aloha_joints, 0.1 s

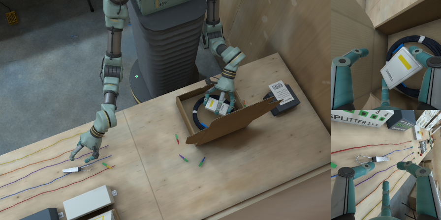R joints 27 20 16 84 0 -95 134, 537 -616 92, 27 -75 -60, -71 -58 40, 58, tips 0 -37 147, 32 18 146, -32 19 147. L joints 21 -3 -8 111 57 -103 69, 570 37 125, 61 -51 -61, -79 -46 -40, 104, tips 0 65 146, 46 -26 147, -53 -34 146. Torso joints 426. Base. Camera 860 -332 1243, -31 12 -94, 37 93 0
[0.375, -0.057, -0.137, 1.944, 0.993, -1.799, 1.209, 0.73, 0.000, 0.065, 0.146, 0.046, -0.026, 0.147, -0.053, -0.034, 0.146, 0.478, 0.349, 0.272, 1.472, 0.003, -1.664, 2.346, 0.41, 0.000, -0.037, 0.147, 0.032, 0.018, 0.146, -0.032, 0.019, 0.147, 0.426, 0.000, 0.000, 0.000]

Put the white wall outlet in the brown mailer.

[0.322, -0.046, -0.142, 1.854, 0.927, -1.622, 1.073, 0.63, 0.000, 0.058, 0.147, 0.046, -0.026, 0.147, -0.047, -0.027, 0.147, 0.478, 0.349, 0.272, 1.472, 0.003, -1.664, 2.346, 0.41, 0.000, -0.037, 0.147, 0.032, 0.018, 0.146, -0.033, 0.019, 0.147, 0.426, 0.000, 0.000, 0.001]
